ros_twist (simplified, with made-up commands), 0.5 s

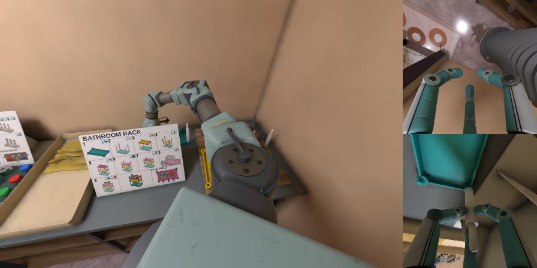R 536 -481 107, 10 27 -96, -54 83 17, 15, tips 0 -13 144, 14 10 144, -14 9 145. L 298 327 360, 0 0 -100, 0 -100 0, 34, tips 0 25 146, 21 -12 147, -21 -12 147. Base. Head -67 43. Camera 54 -74 679, 29 -68 -68, -92 -39 0

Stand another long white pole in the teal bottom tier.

right_twist: {linear: {x: 0.009, y: -0.001, z: 0.000}, angular: {x: 0.00, y: 0.00, z: 0.00}}
right_gripper: {position: 0.001}
right_thumb: {thumb_x: 0.000, thumb_y: 0.000, thumb_z: 0.000}
right_index: {index_x: 0.000, index_y: 0.000, index_z: 0.000}
right_middle: {middle_x: 0.000, middle_y: 0.000, middle_z: 0.000}
left_twist: {linear: {x: 0.000, y: 0.000, z: 0.000}, angular: {x: 0.00, y: 0.00, z: 0.00}}
left_gripper: {position: 0.034}
left_thumb: {thumb_x: 0.000, thumb_y: 0.000, thumb_z: 0.000}
left_index: {index_x: 0.000, index_y: 0.000, index_z: 0.000}
left_middle: {middle_x: 0.000, middle_y: 0.000, middle_z: 0.000}
cmd_vel: {linear: {x: 0.000, y: 0.000}, angular: {z: 0.000}}
head: {pan: 0.00, tilt: 0.00}
